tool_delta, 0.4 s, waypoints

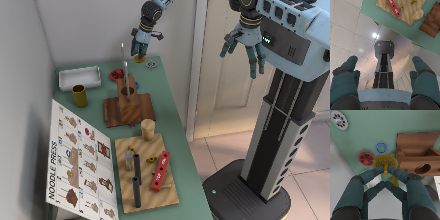R -125 874 1239, -34 94 -5, 17 1 -99, 6, tips 19 -10 131, 19 12 131, -19 6 128, -19 -6 128. L 246 611 828, 0 100 0, -60 0 80, 112, tips 19 66 131, 19 -66 131, -19 -66 131, -19 66 131. Base. Camera 1083, 1 71 71, 100 -1 0

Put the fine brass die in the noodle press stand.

R443624419499500498494t500512495i500481491m500488494r500512494 L500500500500500500500 B500500500
